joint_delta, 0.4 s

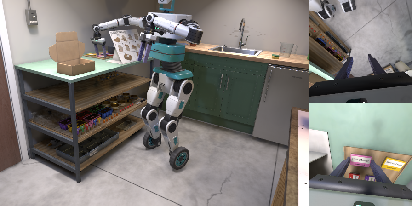R joints 69 93 -85 79 -94 87 -35, 270 -668 876, -23 -9 -97, 37 -93 0, 79. L joints 85 51 -73 129 -98 98 -111, 403 179 1001, 24 -3 -97, 11 99 0, 60. Torso joints 375. Base. Camera 1283 1402 1307, -59 -72 -37, -79 62 5

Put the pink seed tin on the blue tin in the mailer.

R514509526511493539498490 L500501500501500500500500 B500500500
